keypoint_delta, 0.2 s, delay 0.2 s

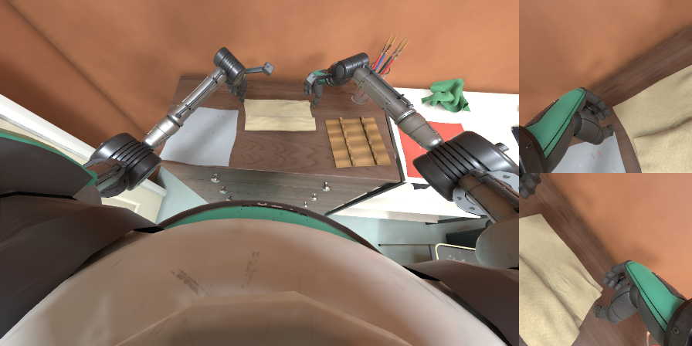R 198 512 529, 0 100 0, -29 0 96, 44, tips 15 17 124, 21 76 125, 4 76 125, -12 77 121, -28 79 109. L -68 500 522, 0 100 -2, 6 -2 -100, 17, tips 15 -31 124, 21 -62 125, 4 -63 125, -13 -63 121, -28 -65 109. Base. Head 9 66. Camera 720, 0 92 38, 100 0 0

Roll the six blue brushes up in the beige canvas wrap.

R516495489511501501489500502t500500499i500500500m500500500r500500500l500500500 L520504498499500497500501497t500500500i500499500m500500500r500500500l500500500 B500500500 E499500
